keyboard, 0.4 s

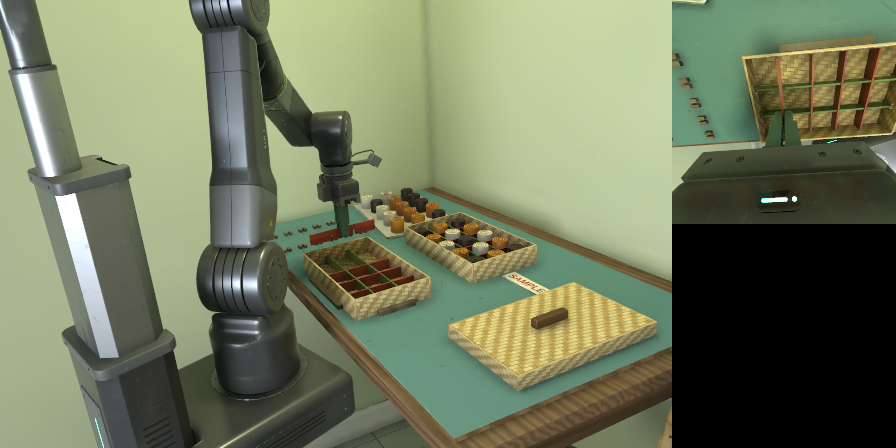R -29 447 1188, 0 100 -1, 41 0 -91, 2. Base. Camera 554, -3 34 94, 100 10 0

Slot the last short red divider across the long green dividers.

> d1 f4 s1 x2
